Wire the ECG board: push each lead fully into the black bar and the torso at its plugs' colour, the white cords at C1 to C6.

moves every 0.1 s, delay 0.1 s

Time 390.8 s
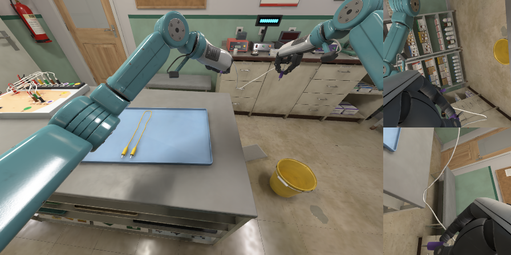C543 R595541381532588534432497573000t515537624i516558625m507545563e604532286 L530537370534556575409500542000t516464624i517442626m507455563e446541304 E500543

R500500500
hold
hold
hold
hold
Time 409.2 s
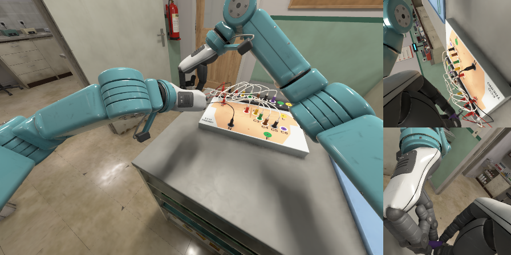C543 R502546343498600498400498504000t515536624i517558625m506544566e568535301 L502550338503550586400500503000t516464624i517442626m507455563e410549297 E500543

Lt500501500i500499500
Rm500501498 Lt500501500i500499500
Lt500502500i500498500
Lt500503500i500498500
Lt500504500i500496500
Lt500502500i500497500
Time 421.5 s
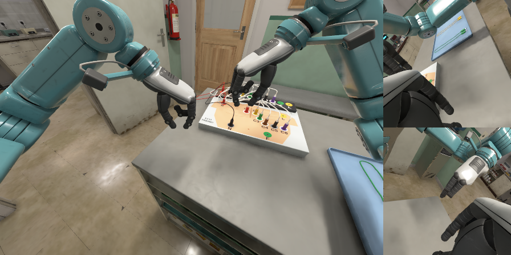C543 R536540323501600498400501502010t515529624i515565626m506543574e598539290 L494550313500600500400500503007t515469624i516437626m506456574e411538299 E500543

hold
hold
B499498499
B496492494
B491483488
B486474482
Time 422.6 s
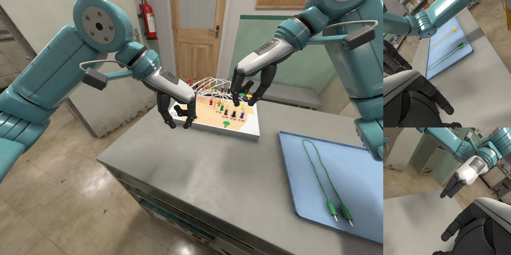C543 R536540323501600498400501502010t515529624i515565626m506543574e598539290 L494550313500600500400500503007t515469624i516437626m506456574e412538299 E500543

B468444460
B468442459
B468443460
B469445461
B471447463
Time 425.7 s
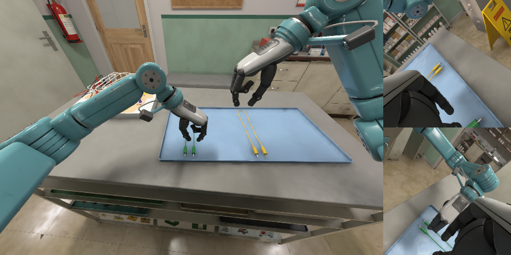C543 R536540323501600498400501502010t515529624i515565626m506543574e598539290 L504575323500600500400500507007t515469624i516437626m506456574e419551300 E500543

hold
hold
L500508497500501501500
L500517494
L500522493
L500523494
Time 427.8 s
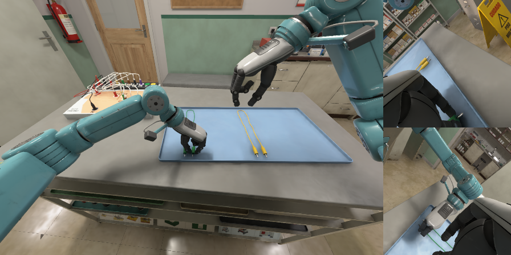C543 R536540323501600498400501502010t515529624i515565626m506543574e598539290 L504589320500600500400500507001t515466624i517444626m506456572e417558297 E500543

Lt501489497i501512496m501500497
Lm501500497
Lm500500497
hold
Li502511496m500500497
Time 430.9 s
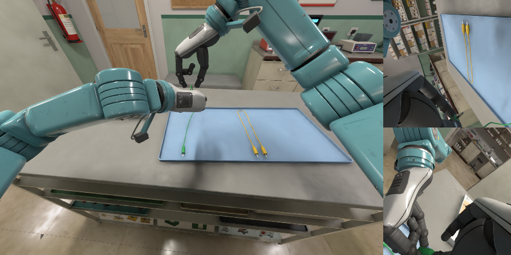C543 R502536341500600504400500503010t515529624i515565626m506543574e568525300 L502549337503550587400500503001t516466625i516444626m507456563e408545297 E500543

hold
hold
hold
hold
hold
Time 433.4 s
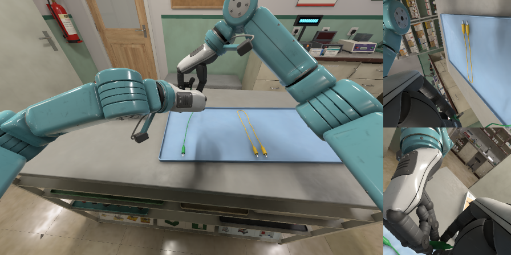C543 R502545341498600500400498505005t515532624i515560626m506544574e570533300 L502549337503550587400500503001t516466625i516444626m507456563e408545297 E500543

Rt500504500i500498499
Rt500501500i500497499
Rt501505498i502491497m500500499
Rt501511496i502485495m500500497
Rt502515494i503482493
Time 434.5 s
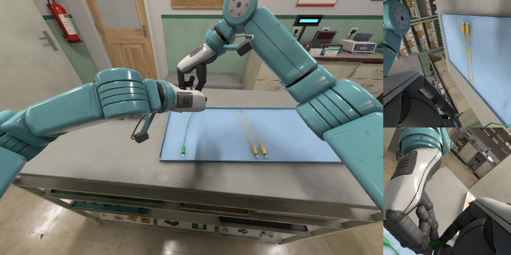C543 R502545342498600500400498505000t515535624i516557626m506544569e570533300 L502549337503550587400500503000t516465625i516444626m507456563e408545297 E500543

Lt501495498i501506498
Rm500500497 Lt500501500i500501500
Li500499500
Rm500501498 Lt500502500i500499500
Lt500502500i500498499
Lt500503500i500498499
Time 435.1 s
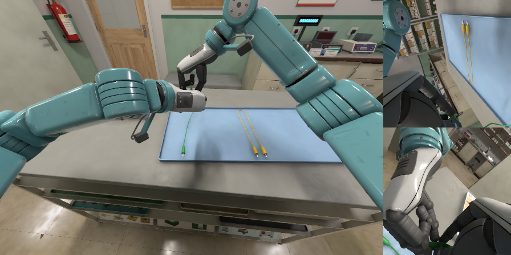C543 R502545342498600500400498505001t515535624i516557626m506545564e570533300 L502549337503550587400500503003t515467625i516441626m507456563e408545297 E500543

Lt500504500i499494499m500500503
Lt500502500i499494499m500501504
Li499496500m500502506
Li499500500m500500507
L500498497i500501500
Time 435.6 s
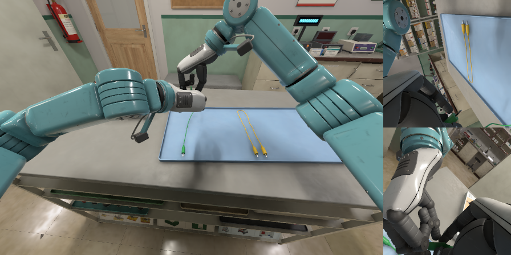C543 R502545342498600500400498505001t515535624i516556626m506545563e570533300 L502549337503550587400500503009t515470625i515434625m507458568e408545297 E500543

L500495491i500502500
L499494483m500500502
L498495474m500500502
R502500500 L494508472499500500500
R507500500 L489531477496499500500
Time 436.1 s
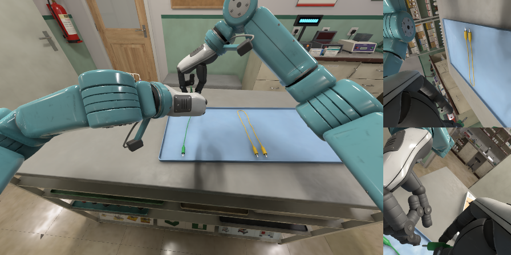C543 R502545342498600500400498505001t515535624i516556626m506545563e570533300 L501548329503550587400500503009t515470625i515436625m507457573e408544297 E500543

R516500500 L487542485490499500500
R525500499 L491535493481500500500
R533500498 L496524498474500500500
R538500498 L499516502471499500500
R538500499 L500512504471499500500t500499500i500501500
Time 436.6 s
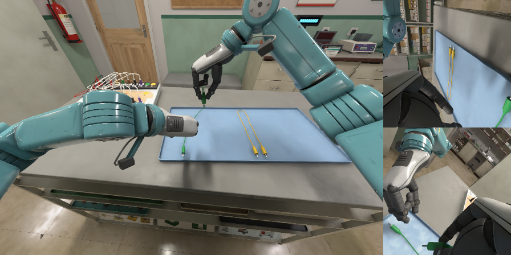C543 R512545341498600500400498505001t515535624i516556626m506545563e578535299 L496564323502570572400500503009t515470625i515436625m507457574e403550294 E500543

R535500499 L501511504471500500500
R529500499 L500511504472500499500
R520500499e514499495 L500512504472499499500
R511500500 L500511503475499500500
L500509503479500500500
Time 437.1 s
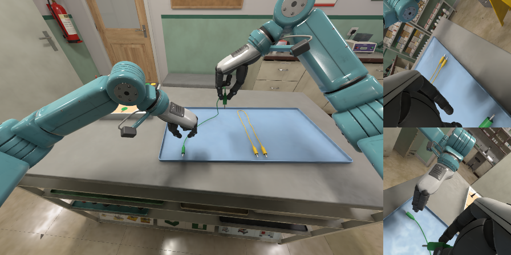C543 R529545340498600500400498505001t515535624i516556626m506545563e589537295 L496572323501597522400500501007t515469625i515437625m507457574e407549296 E500543

R501500500 L500507502484500500500
L500506502489500500500
L500504501493500500500
hold
hold
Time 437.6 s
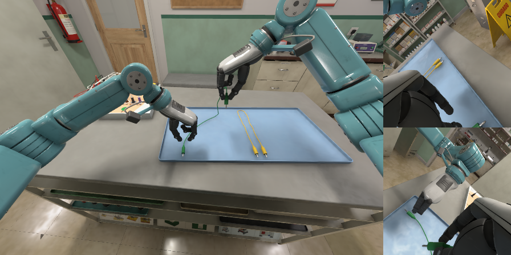C543 R529545340498600500400498505001t515535624i516556626m506545563e590536295 L496575323500600500400500501007t515469625i515437625m507457574e412551297 E500543

hold
L499508498
L497517495501501500500e492506495
L496522494
L497522494
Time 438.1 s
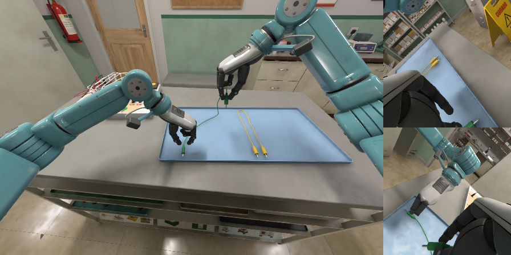C543 R529545340498600500400498505001t515535624i516556626m506545563e590536295 L495580322500600500400500502007t515469625i515437625m507457574e410553297 E500543

L498521495
L499517498
L499511500
L500506500
L500503500
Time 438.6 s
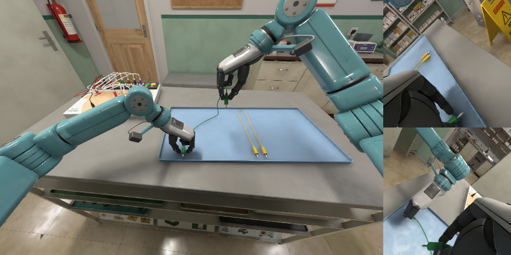C543 R529545340498600500400498505001t515535624i516556626m506545563e590536295 L494588321500600500400500502007t515469625i515437625m507457574e408557294 E500543

hold
Lt499497500i500503500
Lt500495500i501505500
Lt500494500i501505500
Lt500494500i501506500
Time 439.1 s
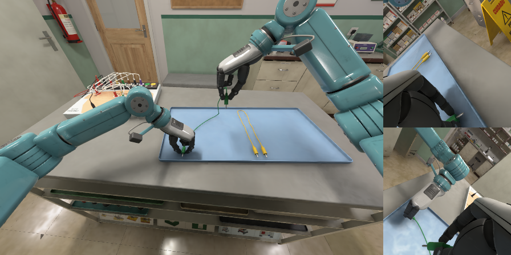C543 R529545340498600500400498505001t515535624i516556626m506545563e590536295 L495589321500600500400500502003t515467625i516440626m507457574e408558294 E500543

Lt500499500i500503500
Lt500495498i500505498
Lt501491497i501508497m500500497
Lt501488496i502510496
Lm500500497
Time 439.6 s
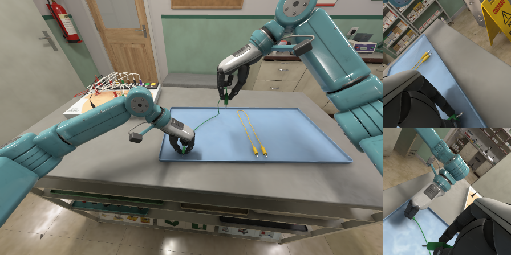C543 R529545340498600500400498505001t515535624i516556626m506545563e590536295 L495589321500600500400500502000t515465625i516442625m507456572e408558294 E500543

Li502511496m500500497
Lm500500497
Lm500500497
hold
Rt503515496m500500499 Lm500500497
L500499500
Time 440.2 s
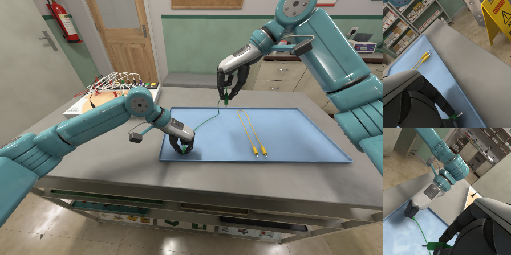C543 R529545340498600500400498505001t515535624i516556626m506545563e590536295 L494589321500600500400500502000t515464624i516443625m507456568e408558294 E500543

L500495500500501500500
R505500502501501500500 L500488500m500500497
R512499506503503499500 L500480500
R522498512505507498500 L503474503502501499500
R531498516506510498500 L509469508505502499500m500499499
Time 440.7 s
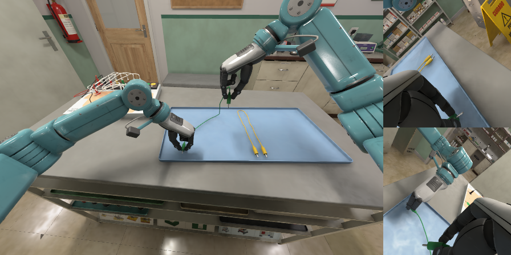C543 R533545341499600503400499508001t516535624i516556626m506545563e591536294 L495583321500600501400500503000t515464624i516443625m507456563e408556295 E500543

R538498519507511497500 L517466516511504498500
R540498520508512497500 L525466524517507497500
R539498520509512497500 L530468530520508496500
R539498520509512496500 L533468533522508495500
R539498520508512496500 L534468533523508495500
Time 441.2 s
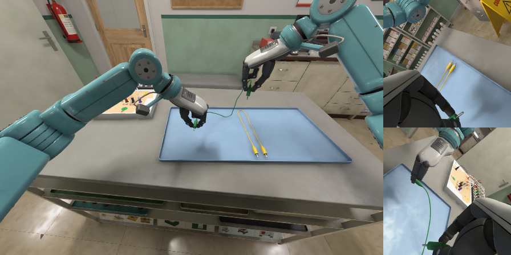C543 R553544352506599516404501529001t516535624i516556626m506545563e600535289 L507565333508596526401504514000t515464624i516443625m507455563e418547300 E500543

R538498520508512497500 L533469533523508495500e524484507
R538498520508512497500 L533470534523508495500
R538498520509512496500e513497490 L533470534523508495500
R538499520509512496500e512497491 L531471532522508495500
R539499520508512497500e510498492 L528474530520507496500
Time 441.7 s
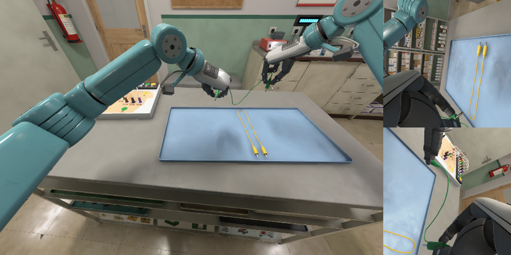C543 R574543362517595528413502549001t516535624i516556626m506545563e607534284 L526548351523577559405504531000t515464624i516443625m507455563e433539304 E500543

R538499520508512497500 L524479526517506496500
R538498520509512497500 L519483521515505497500
R537498519509511497500 L514487516511503497500
R534498518508511497500 L510490511508502498500
R527499515506509497500 L506494507505501499500
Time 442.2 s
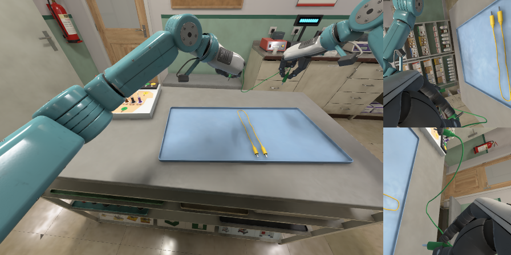C543 R595542373529589536426497567001t516535624i516556626m506545563e611534281 L537538363533558574408501540000t515464624i516443625m507455563e444536304 E500543

R518499510504506498500
R510499505502503499500
R504499502
R501500501501501499500 L500501500
hold
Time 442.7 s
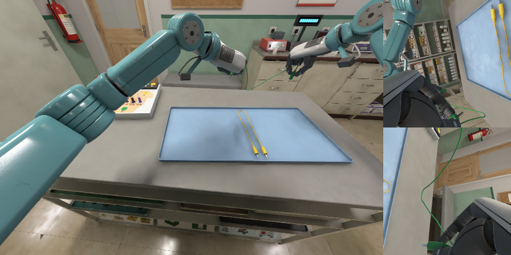C543 R603541376534586538431496572001t516535624i516556626m506545563e611534281 L538536364534556576409500541000t515464624i516443625m507455563e446535304 E500543

hold
hold
hold
hold
hold
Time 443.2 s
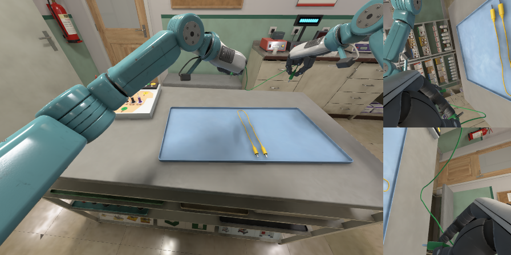C543 R603541376535586538431496573001t516535624i516556626m506545563e611534281 L538537364534556576409500541000t515464624i516443625m507455563e446535304 E500543

B501502501
B504507505
B508515511
Rt501515495 B513525518
B517533524
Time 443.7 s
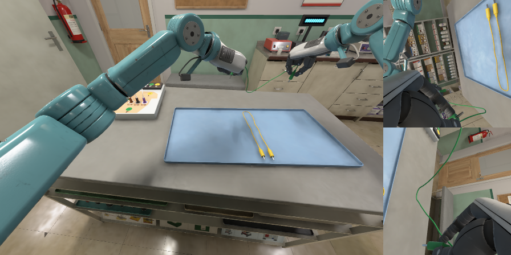C543 R603542376535586538431496573001t516535624i516556626m506545563e613534279 L538537364534556576409500541000t515464624i516443625m507455563e448535304 E500543

B520541529
B523547533
B526552537
B528555540
Lt502489497i501510497 B528558541
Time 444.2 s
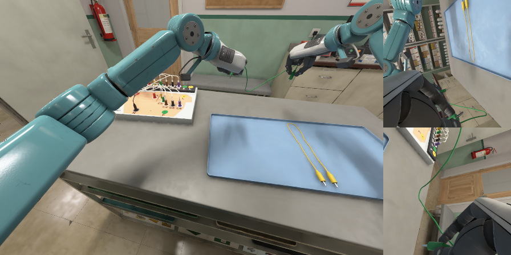C543 R603542376535586538431496573001t515535624i516556626m506545563e611534281 L538537364534556576409500541000t515464624i516443625m507455563e446535304 E500543

B529559542
B529559541
B527556540
B525553538
B524548535
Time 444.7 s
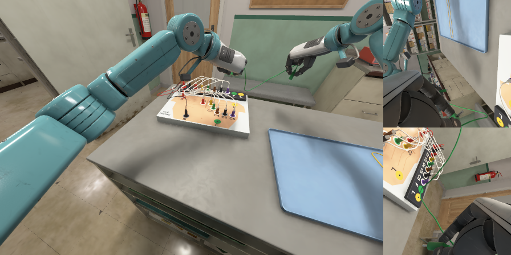C543 R603542376535586538431496573001t515535624i516556626m506545563e615534277 L538537364534556576409500541000t516464624i516442626m507455563e451535303 E500543

B521542530
B518535525
B514527520
B510518514
B505509507
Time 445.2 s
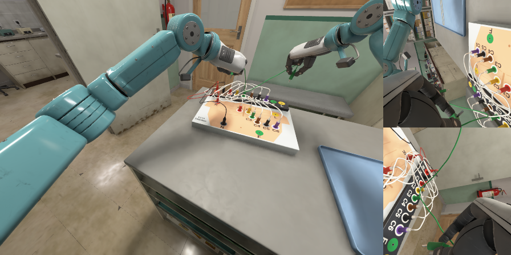C543 R603541376535586538431496573001t515535624i516556626m506545563e613534279 L538537364534556576409500541000t516464624i516442626m507455563e448535303 E500543

hold
R502500499500499501500
hold
hold
hold
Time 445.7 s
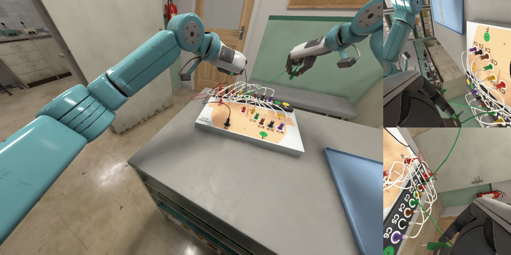C543 R603541376534586538431496572001t515535624i516556626m506545563e611534281 L538537364534556576409500541000t516464624i516442626m507455563e446535304 E500543

hold
hold
R503507503 L505505501t500490497i502512496
R507515506 L511510501
R511524510500501499500 L518516502
R513530512 L521520502500501500500e515500499
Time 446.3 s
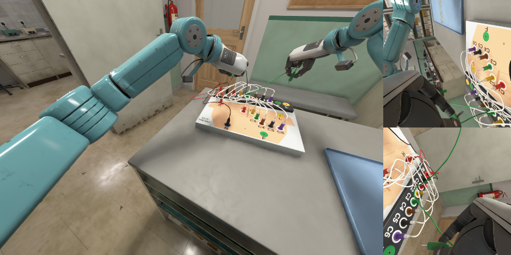C543 R604543377534586538431496572001t515535624i516556626m506545563e611535281 L539538364534556576409500541000t516464625i516442626m507455563e448536304 E500543

R511537512500501499500 L521521502e513496498
R508540511500501499500 L519517502e513496498
R503537508 L515513501e511498498
R500529504 L509508501e507498499
R498519502 L504503500
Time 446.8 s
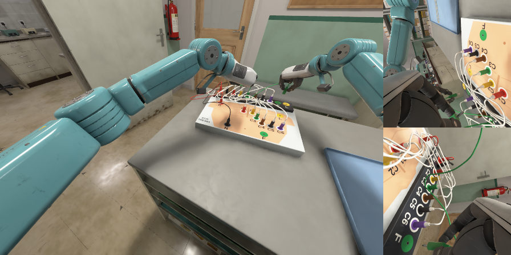C543 R609561383536585537432497573001t515535624i516556626m506545563e610542282 L550547365534556575409500542000t516464625i516443626m507455563e455535303 E500543

R499511501
hold
R500501500
L500500500
hold
hold
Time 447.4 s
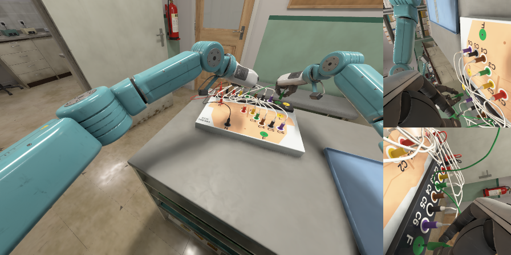C543 R609569384536585537432497573001t515535624i516556626m506545563e610545281 L551549365534556575409500542000t516464625i516443626m507455563e456535302 E500543

R500501500499500500500
R500502500498500499500
R500504500
R500505500499500500500
R500506500
R500506500
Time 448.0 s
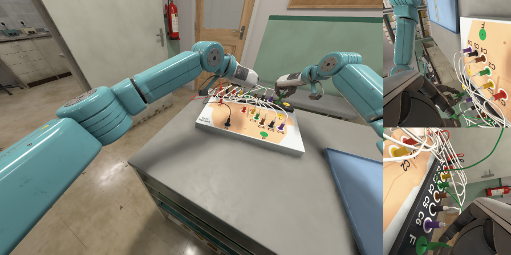C543 R609570384537586536432499573001t515535624i516556626m506545563e609545282 L551549365534556575409500542000t516464625i516443626m507455563e456535302 E500543

R500506500
R501507500
R501507500t503515494
hold
R501504500
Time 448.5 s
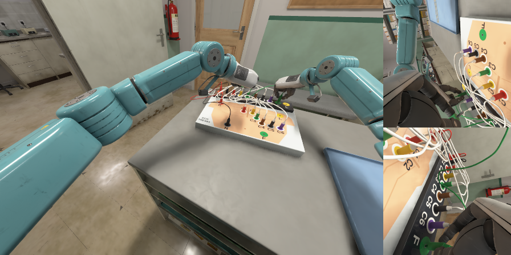C543 R609572384537586536432499573001t515535624i516557626m506545563e609546282 L551549365534556575409500542000t516464625i516443626m507455563e456535302 E500543

hold
hold
R501502500t503513496i502487495
R500500500t501505498i501494498
R501496500497500501500t500499500i500501500
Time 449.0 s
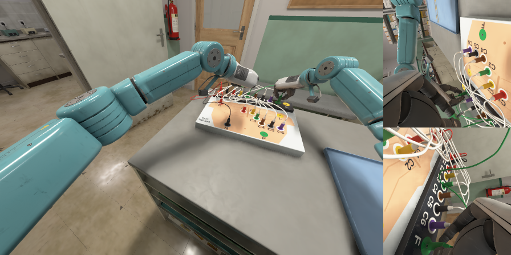C543 R609573384537586536432499573001t515535624i516557626m506545563e609546282 L551549365534556575409500542000t516464625i516443626m507455563e456535302 E500543

R502493501495500503500i500501500
R502492502495500504500t500499500i500501500
R501493501495500504500t500498500i500502500 L500500500
R500496500
Ri499504500m500500502
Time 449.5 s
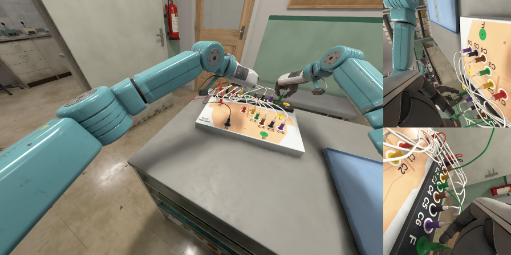C543 R609570384531590529432500573005t515532624i516559626m506545563e605542285 L551549365534556575409500541000t516464625i516443626m507455563e456535302 E500543

Rt500500501m500497504
Rt500502501i500495500m500499511
Rt500505500
Rt500506500i501492500m500501507
Rt500506500i501493499
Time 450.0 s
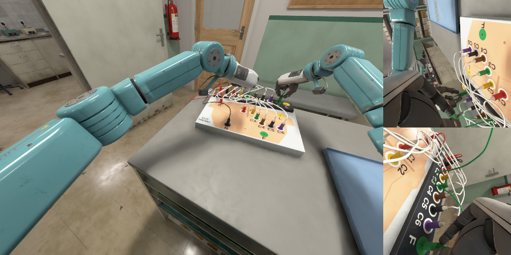C543 R609570384532590529432501573001t515534625i516557626m506544573e605541286 L551549365534556575409500542000t516464625i516443626m507455563e456535302 E500543

Rt500501500i500496499
Rt500504498i501493497m500500499
Rt501509496i502490496m500500497
Rt501511496i502489496
Ri502488496m500500497
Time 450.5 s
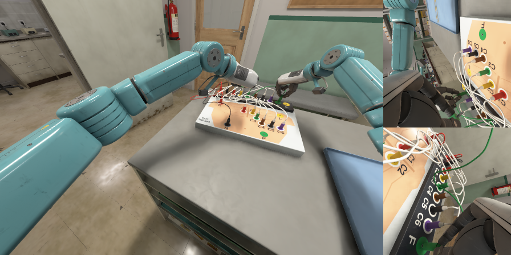C543 R609570384532590529432501573000t515536624i517554626m506544573e605541286 L551549365534556575409500542000t516464625i516443626m507455563e456535302 E500543

R501502500m500500497
R501505500t500508498i501490497m500500497
R501509499i501491497m500500497
R501512498t501509497i502490496m500500497
R502514498t501508498i501492497m500500497
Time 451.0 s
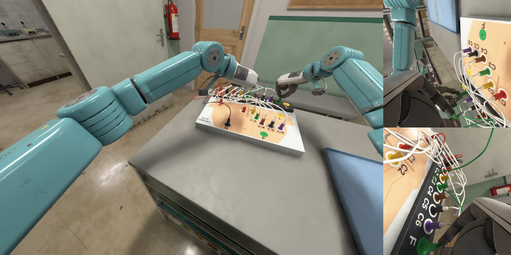C543 R609570384531590530432500573000t514536624i516553626m506544568e605542286 L551549365534556575409500542000t516464625i516443626m507455563e456535303 E500543

R503515499
R503515499
R503514500m500500501
R503512499 Lt499490497
R504512499
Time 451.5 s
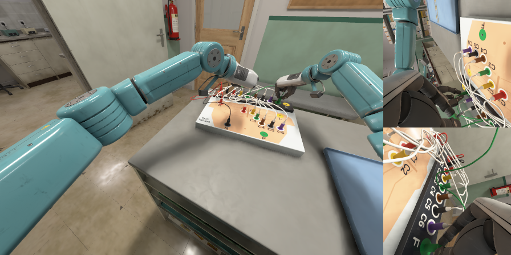C543 R609572384531590530432499573000t513536624i516553626m506544566e606544285 L551549365534556575409500542000t516464625i516443626m507455563e456535303 E500543

hold
hold
hold
hold
R503508500
R501505500t502505499i501494498
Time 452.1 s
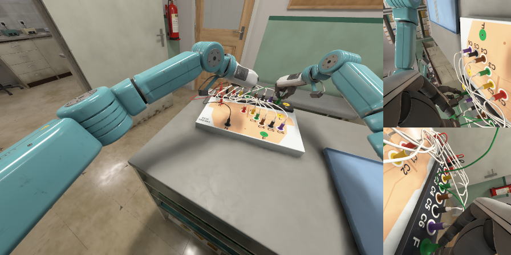C543 R609572384531590530432499573000t513536624i516554626m506544567e606544285 L551549365534556575409500542000t514464625i516443626m507455563e456535303 E500543

R500502500t500502500i500498500
R500499500t500499500i500501500
R500496499i500501500 Lt502489497
R499492499t500498499i500502499
R498489498t500497500i499507501
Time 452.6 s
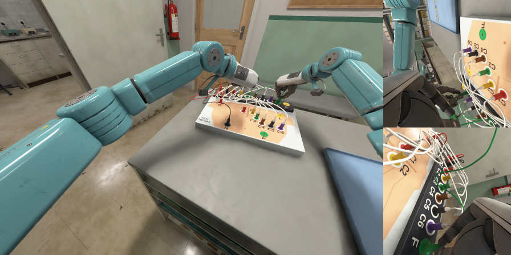C543 R608571383532590529432501573000t513535625i516554626m506544567e605542285 L551549365534556575409500542000t514464625i516443626m507455563e456535302 E500543

R498486497t500494500i498513500m500500501
R498478496t501494500m500500504
R498468494t501497500m500500505
R502456489t502499500i500503499m500500502
R505448486m500500502e503472497
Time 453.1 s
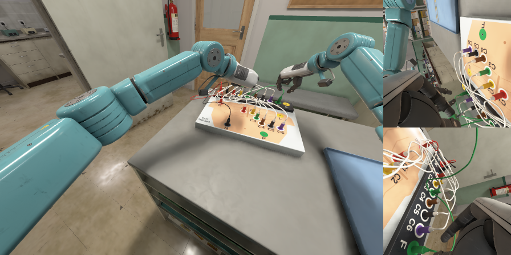C543 R607560381532590529432500573010t514529624i515564626m507544570e606538285 L551549365534556575409500542000t515464625i516443626m507455563e456535302 E500543

R496448482498497501500m500500502
R481453478496494502500
R462469478495491502500m500500502
R448484479494489502500 L499500500
R441495480493487503500 L493500496500498500500e487497503
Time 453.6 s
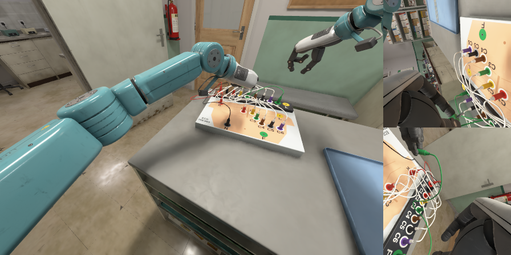C543 R600536372527592528426502568010t515529624i515564625m507544573e606527284 L551549365534556575409500542000t515464625i516443626m507455563e456535302 E500543

R439499480493487503500e490501507 L485500492501496500500e474495504
R437500481493487503500e487500508 L476500486501495500500e463495504
R438500480493487503500 L470500481501493499500
R438501481493487504500 L467501479501492499500
R438500481493487504500 L467501480501492500500
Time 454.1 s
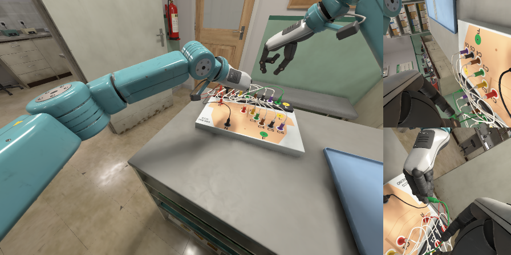C543 R567535362518596522413505549010t515529624i515565625m507544574e600528288 L542549360529554579406500534000t515464625i516443626m507455563e442533304 E500543

R439500481493487503500 L468501480500492500500
R439500481493487503500 L468501479500492500500
R439500481493487503500 L467501480501492500500
R439500481493487503500e466496511 L467500480501492500500
R441500482493488503500e465495509 L467500480501492500500
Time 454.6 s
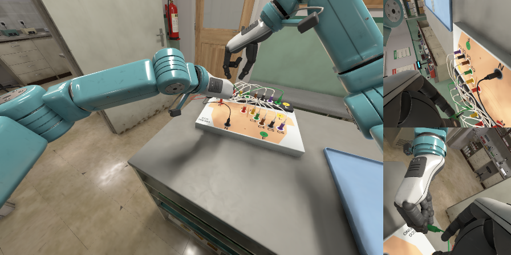C543 R534535352508599513404504526010t515529624i515565625m507544574e586528296 L523549350517552583402500520000t515464625i516443626m507455563e423535302 E500543

R445500483494488503500e465495507 L468501481501492500500
R453500486495490503500 L470501482501492500500
R463500489496492503500 L473500484501493500500
R475500492497495502500 L481500488501495500500
R484500495498497501500 L488501493500496500500
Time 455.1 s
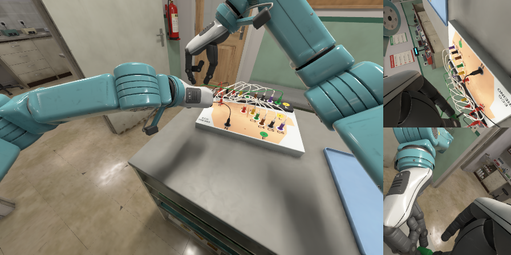C543 R507535344501600503400501506010t515529624i515565625m507544574e568525300 L506549340505550586400500506000t515464625i516443626m507455563e410537298 E500543

L494501496
R498500499
R500500500 L500500500
hold
hold
